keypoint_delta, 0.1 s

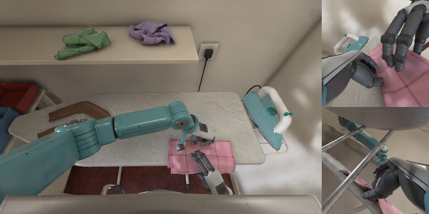R 129 550 141, -39 50 77, -23 -87 44, 63, tips 16 5 125, 21 83 125, 5 83 125. L 161 567 225, 1 100 0, -100 1 -5, 26, tips 15 -27 124, 21 -69 125, 4 -67 125. Base. Head 0 54. Camera 1463, 0 81 58, 100 0 0

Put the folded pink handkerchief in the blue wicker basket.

R501502499498493503502507497t500504500i500495500m500495500 L500500500496501500505501500t500500500i500500500m500499500 B500500500
